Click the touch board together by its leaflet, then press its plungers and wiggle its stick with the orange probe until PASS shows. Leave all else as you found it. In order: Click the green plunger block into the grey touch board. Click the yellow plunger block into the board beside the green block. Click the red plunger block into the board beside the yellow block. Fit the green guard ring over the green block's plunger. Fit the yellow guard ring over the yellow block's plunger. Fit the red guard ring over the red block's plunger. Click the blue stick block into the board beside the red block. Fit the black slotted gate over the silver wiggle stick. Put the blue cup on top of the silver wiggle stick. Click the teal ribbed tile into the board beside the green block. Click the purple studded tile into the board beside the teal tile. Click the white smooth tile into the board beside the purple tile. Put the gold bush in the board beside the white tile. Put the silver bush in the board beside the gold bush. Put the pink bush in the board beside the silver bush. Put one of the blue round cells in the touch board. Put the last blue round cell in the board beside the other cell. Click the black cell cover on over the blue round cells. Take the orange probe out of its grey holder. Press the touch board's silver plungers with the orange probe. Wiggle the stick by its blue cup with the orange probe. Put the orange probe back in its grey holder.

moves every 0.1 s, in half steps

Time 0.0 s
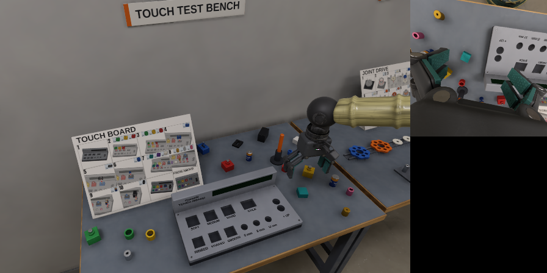C536 R578653410500600500401500483112e670561341

hold
R498498499
R498492499e500492500
R500484500e500484500
R500476500e500476500
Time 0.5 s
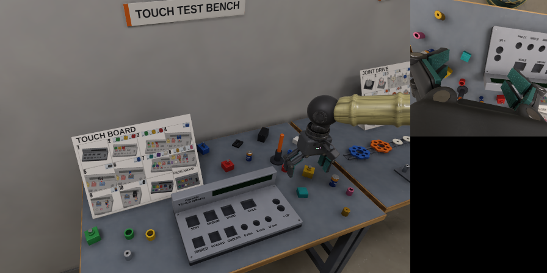C536 R578651410500600500401500483112e670559341

R498470499e500468500
R498462499e500462500
R498456499e500458500
R500450500e499456497
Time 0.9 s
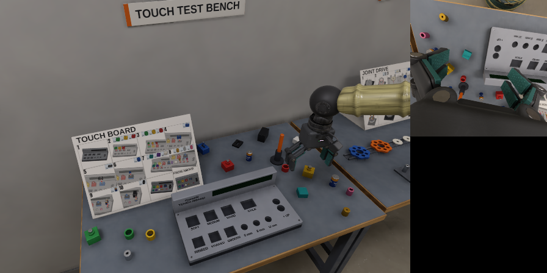C536 R577643410500600500401500483112e670552341

R500448500e500456496
R499456497e501460498
R498460499e500460500
R500460500e500460500
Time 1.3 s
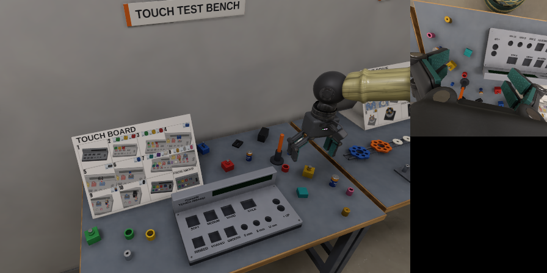C536 R577633410499600500401500483112e670543340

R500458500e500460500
R500460500e500460500
R500460500e500460500
R498462499e500460500
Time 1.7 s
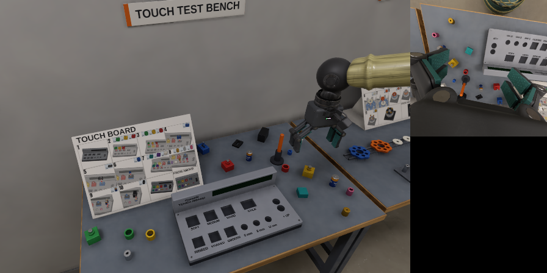C536 R578624410500600500401500483112e670534340

R498462499e500460500
R498458499e500460500
R500458500e500460500
R500460500e500458500
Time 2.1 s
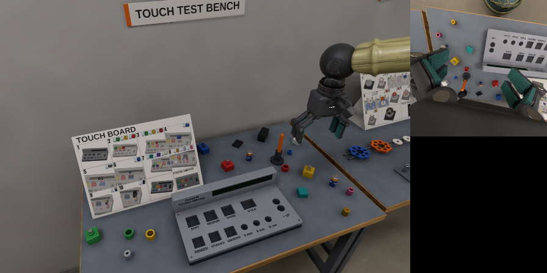C536 R578615410500600500401500483112e670525340

R500462500e500458500
R498458499e500458500
R498458499e500460500
R500458500e500460500
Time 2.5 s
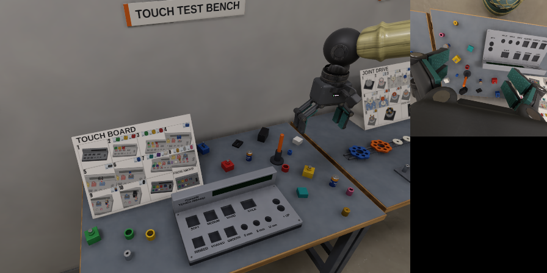C536 R577606410500600500401500483112e670516340

R500458500e500460500
R498458499e500458500
R498458499e500458500
R499462497e500460500
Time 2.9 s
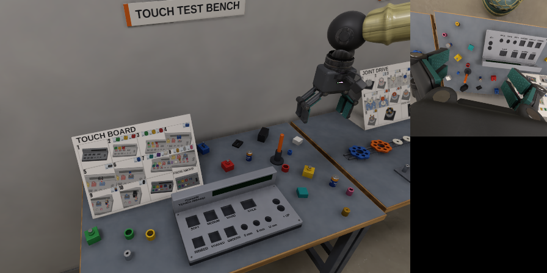C536 R577597410499600500401500483112e670507340

R500460500e500460500
R500458500e500460500
R500458500e500458500
R498458499e500458500
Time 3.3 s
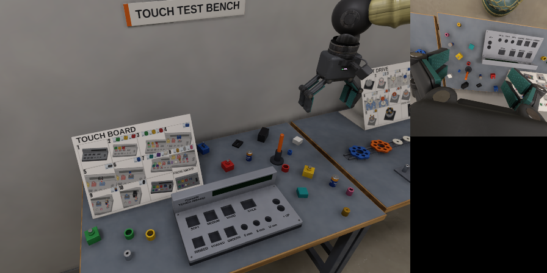C536 R578589410500600500401500483112e670498340

R498458499e500458500
R498460499e500460500
R500460500e500460500
R500462500e500460500
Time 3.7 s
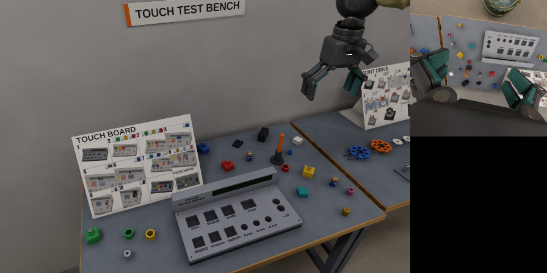C536 R578580410500600500401500483112e670490340

R500460500e500458500
R498464499e501460503
R498470499e500462504
R498476499e501470503
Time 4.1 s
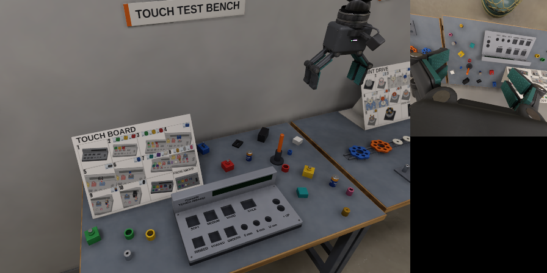C536 R578572410500600500401500483112e670481341

R500484500e500482500
Re500494500
hold
hold
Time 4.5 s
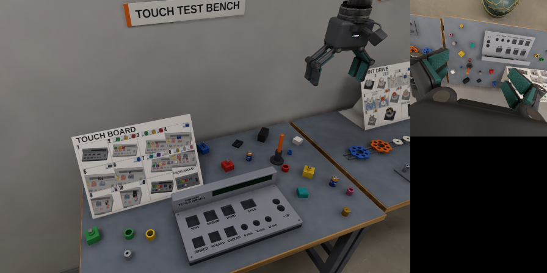C536 R578570410500600500401500483112e670479341

B502500503
B510500514
B521501530
R491504509 B532501545
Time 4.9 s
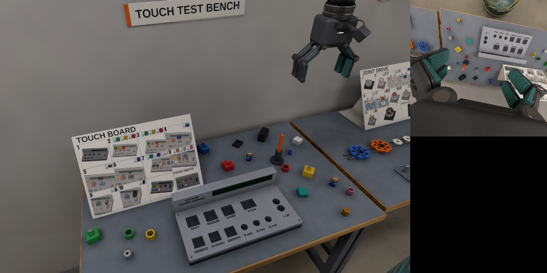C536 R566570415499600501403499477112e665479350

B541502556
B546503564
B546503564
B542502557
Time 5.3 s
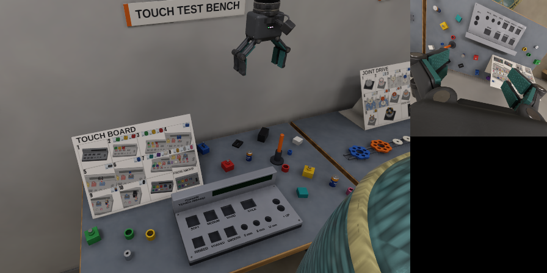C536 R529571431500600500409500460112e639479383

B535502548
B524501534
B511500515
R510494493
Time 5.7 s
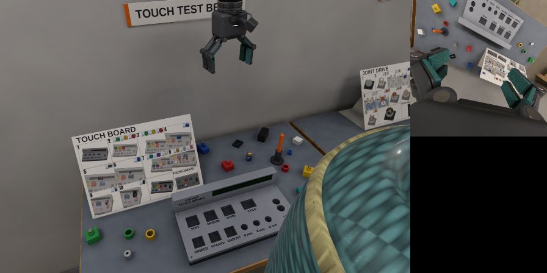C536 R512571435500600500412500452112e622478399

hold
hold
hold
hold
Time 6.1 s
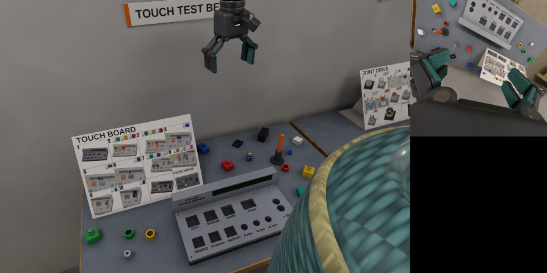C536 R513571435500600500412500452112e623479399

hold
hold
hold
hold
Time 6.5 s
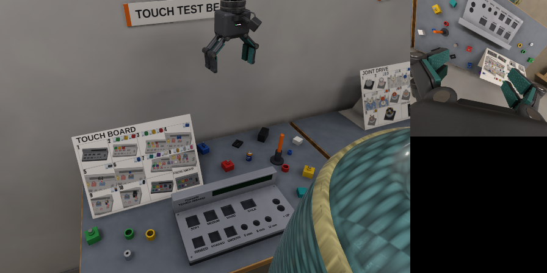C536 R513570434499600500412500452112e623479399

R475508488500500500460
R451518473500500500460
R430538462500500500460e431496509
R418554459500500500460e419502515
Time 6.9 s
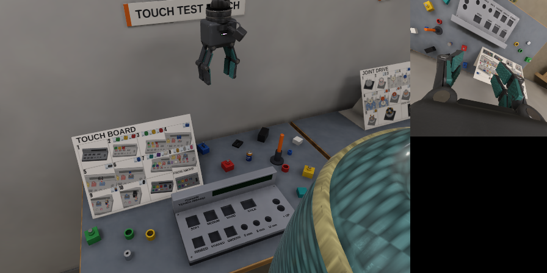C536 R502576428500600500412500452064e614477400

R420562461500498500483e412504513
R421564459e409508510
R421566457e408512509
R420566458e408514506
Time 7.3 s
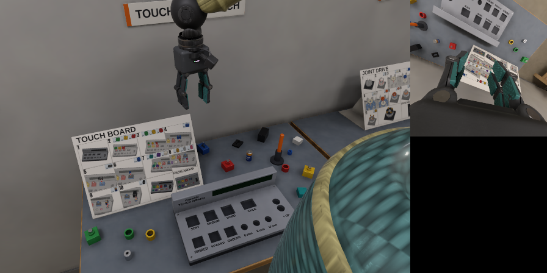C536 R485590420500600500412500452055e593479402

R420568461e408518506
R423568461e407522505
R421568460e405526503
R421568460501498501500e405528500
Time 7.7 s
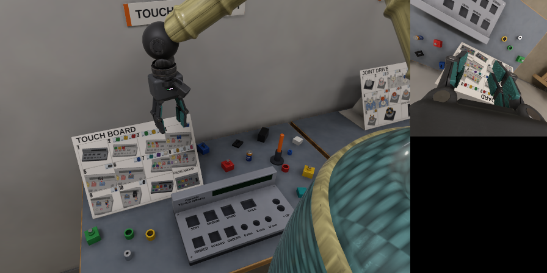C536 R470603412500600500412500452055e572484403

R423570461
R423570458
R423570461
R424570460500498503500e412548493
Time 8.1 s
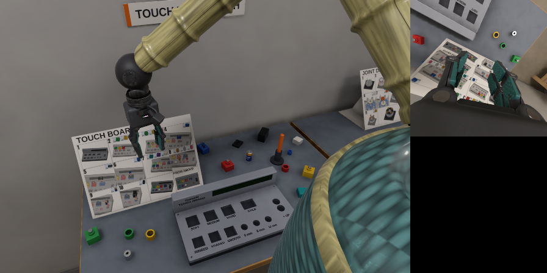C536 R451620403500600500413501451055e551491401

R423570461e417552495
R424570462e415552488
R423572461e414554483
R425570461
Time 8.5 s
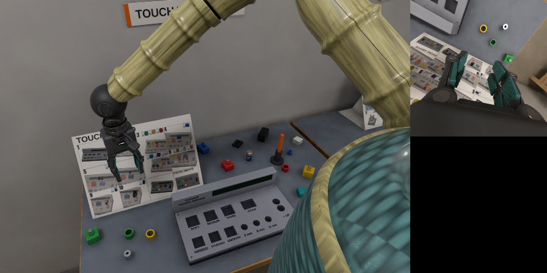C536 R435636394500600500413500450055e532503398

R425572461
R425572464
R424572462500498503500e425570478
R424574462e435586494
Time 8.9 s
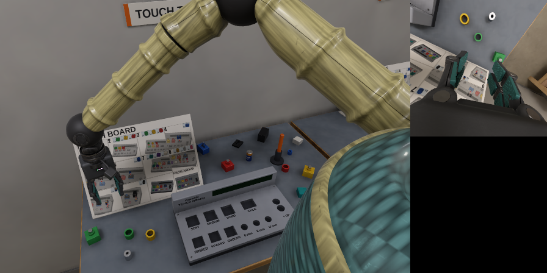C536 R418651386500600500414500449055e514517393

R428574464e448606515
R431574467501500501500e459620526
R437570472e466626528
R447566477e472610517
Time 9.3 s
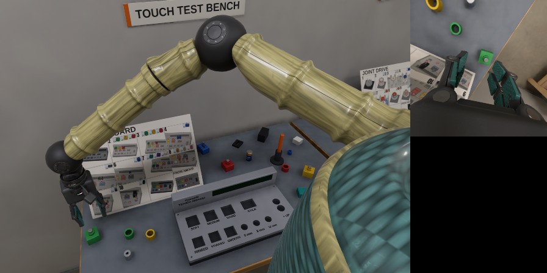C536 R404667379500600500414500449055e504542397

R465552484e482582510
R480538491e490562510
R492522500e497536508
R499510501
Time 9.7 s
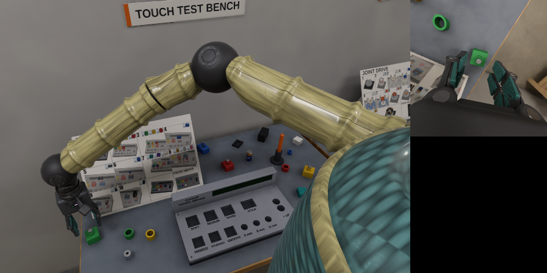C536 R400674377500600500414500449055e502556399

hold
R500500500
hold
hold
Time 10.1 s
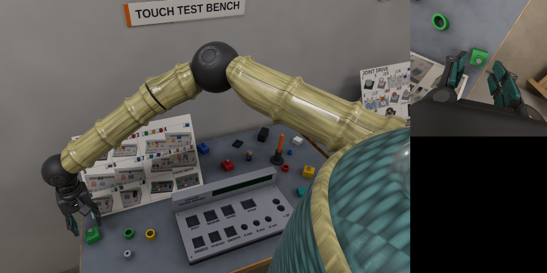C536 R400674377499600500414500449055e502556399

hold
hold
R501518496
R501536496
R501546496e500544508
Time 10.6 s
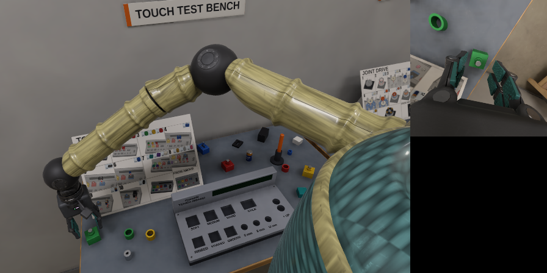C536 R400678376499600500414499449055e501558398

R500544500500498500500e507558518
R503540500e504548513
R501528501500500500500
R500514497
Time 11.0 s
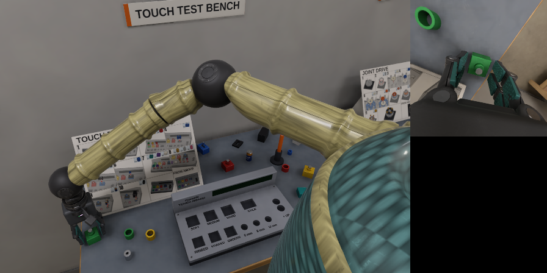C536 R400686377500600500414500448055e501568401

R500504497
hold
hold
hold
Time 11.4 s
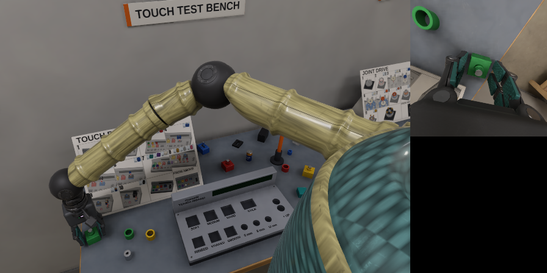C536 R400687376499600500414500448055e501568400

R499500499500500500460
R500500500500500500460
R500500500500500500460
R500500500500500500460
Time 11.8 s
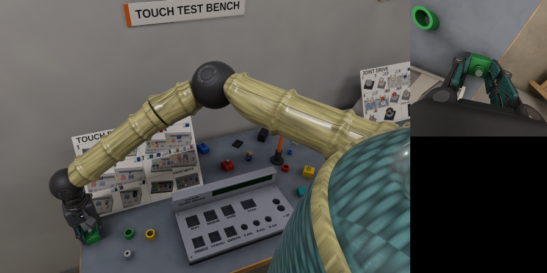C536 R400687376500600500414500448039e501568400

R501496499
R509474497
R521454493
R550452485500502500500e529444524
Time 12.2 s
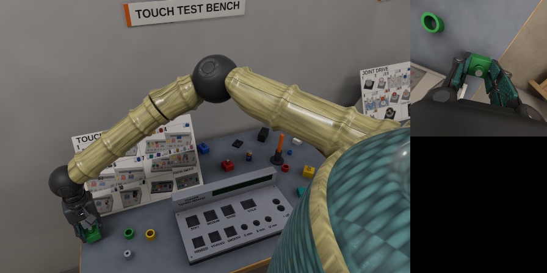C536 R402682376499600500414500448039e503563402

R578462480500506500500e543434533
R596472484500506500500e549434536
R602478487499506499500e551434532
R603482491499508499500e552440530
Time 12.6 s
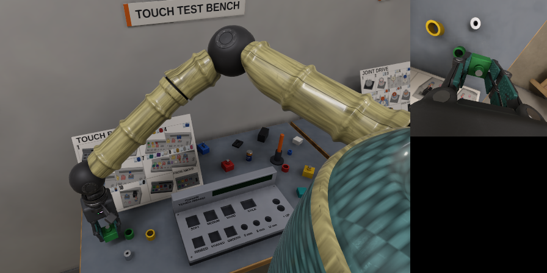C536 R421676372498600501412499452039e513548408

R602484498500508497500e553446529
R605488507500508497500e556448529
R605490513499510499500e558450528
R604490515499510499500e560454528
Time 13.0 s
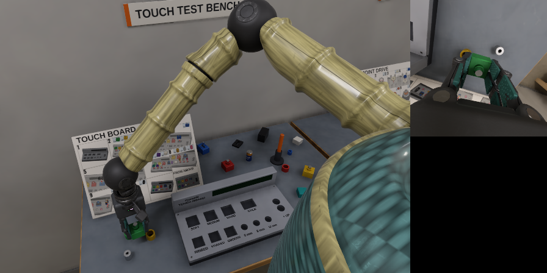C536 R443673373498600501409499458039e525536414

R604492521500508497500e560462528
R603496528500508497500
R599498535499508499500
R593502538499508499500e566476528
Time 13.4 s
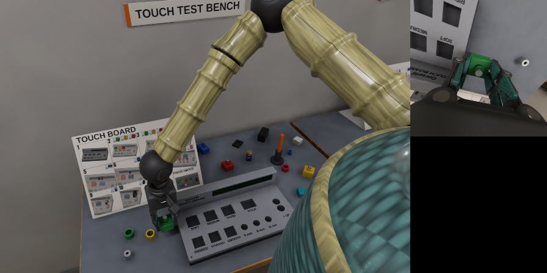C536 R465671378499600500407499464039e538527419

R587506541500506497500e565484529
R572510539e551492523
R552514530501502499500e534498517
R531522520e514508511
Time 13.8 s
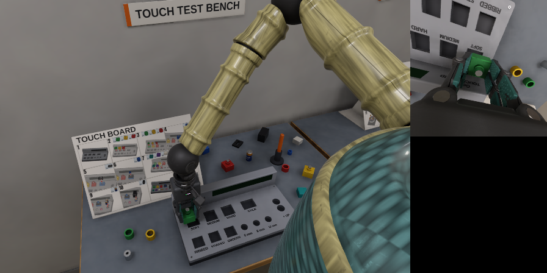C536 R481673386499600500406499467039e549525425

R513524510e499512504
R504518501
R500508500
R500502500500500500500
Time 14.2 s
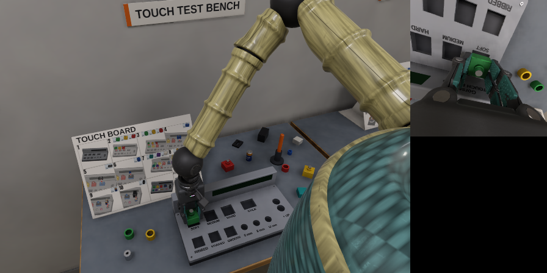C536 R483677387500600500406500467039e549527425

hold
hold
hold
R501500496
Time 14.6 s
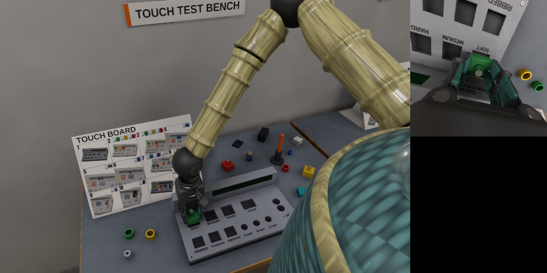C536 R483677387500600500406500467039e549527425

R504504493
R503512494
R501516499
R500516500
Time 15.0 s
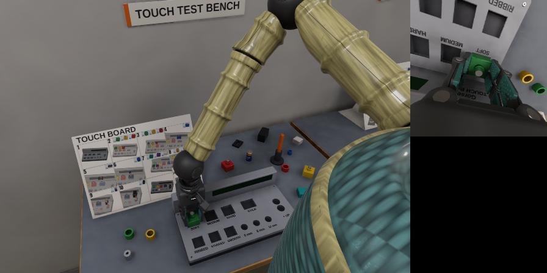C536 R484680387500600500406500467039e547528425

R500516500
R500514500
R499512499
hold
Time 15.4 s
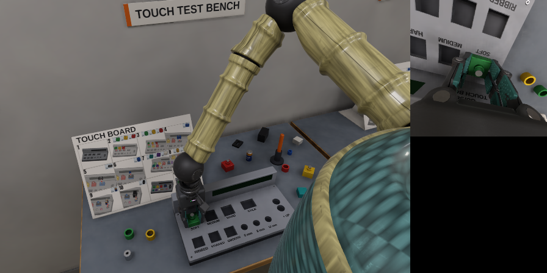C536 R484682387500600500406500467039e546529425

hold
R499504499
R497498500
hold
hold
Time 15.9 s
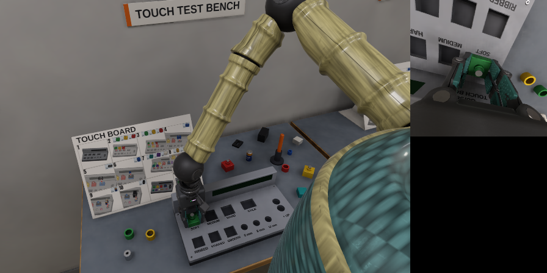C536 R484682387500600500406500467039e546529425

R497498500501500501516
hold
hold
R499498499500500500500
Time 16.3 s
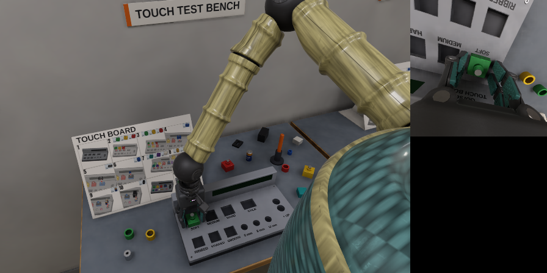C536 R483681387499600500406500467055e546529425

R501494499e507502504
R500472500e521484504
R507448501e533466499
R537440506500496500500e554452501
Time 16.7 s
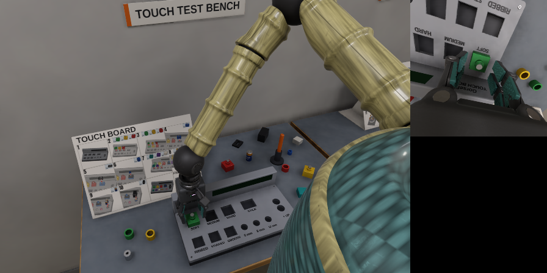C536 R485674387499600500406499467055e550525425

R568446512500492500500e578448508
R589456522500490500500e590456512
R599468527499486499500e596464512
R601478529500484497500e599472512
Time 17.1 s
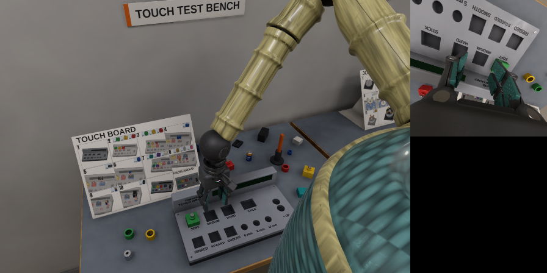C536 R504665392499600500409499458055e569515427

R600482531501484499500e602476510
R599484535501482499500e603480508
R601488538500480497500e607486507
R601490541500480497500
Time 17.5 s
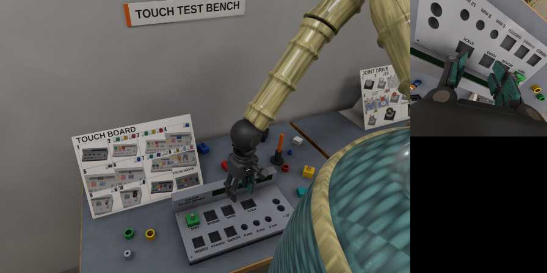C536 R526662399499600500416499446055e592511429

R600492542500480497500
R597494545500480497500e610496493
R596498546500478497500e613500490
R598502552500478497500e610500484
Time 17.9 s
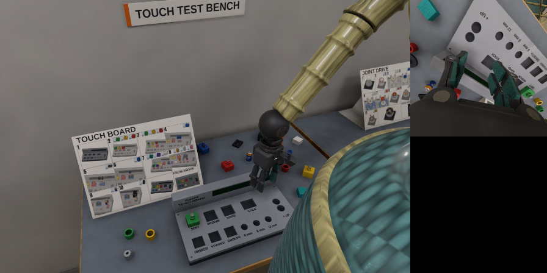C536 R546661409499600500426499433055e617510427

R597502553500478497500e606502480
R594504553501480499500e602504476
R593506555501480499500e596508473
R591510559500480497500e591512473
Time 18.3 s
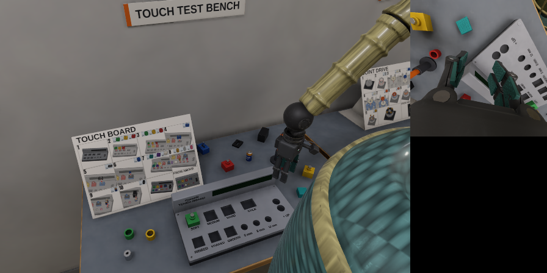C536 R567662420498600500437499422055e641511422

R591512562500480497500e585514473
R588514562501482496500e577518473
R587516566503482497500e570520474
R584522566501484499500e562524478
